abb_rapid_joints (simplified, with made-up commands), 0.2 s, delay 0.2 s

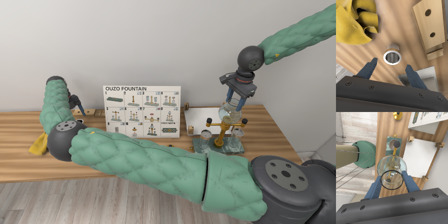R joints 134 0 -114 114 -52 56 152, 493 229 329, 0 0 -100, 87 49 0, 55. L joints 79 81 -93 49 103 -93 -160, 554 1034 101, -15 -21 -97, 80 -60 0, 78. Torso joints 679. Base. Camera -89 486 816, 72 3 -69, 7 -100 2
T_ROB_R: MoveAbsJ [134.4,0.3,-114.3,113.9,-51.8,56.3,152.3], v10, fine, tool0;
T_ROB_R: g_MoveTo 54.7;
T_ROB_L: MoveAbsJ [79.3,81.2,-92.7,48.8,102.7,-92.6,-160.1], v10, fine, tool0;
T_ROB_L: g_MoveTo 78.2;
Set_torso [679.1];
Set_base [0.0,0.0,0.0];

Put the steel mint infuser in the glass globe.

T_ROB_R: MoveAbsJ [134.8,0.2,-114.5,114.0,-51.9,55.9,153.4], v10, fine, tool0;
T_ROB_R: g_MoveTo 48.7;
T_ROB_L: MoveAbsJ [76.7,80.4,-92.7,47.8,104.1,-90.5,-160.8], v100, fine, tool0;
Set_base [0.1,0.0,0.0];
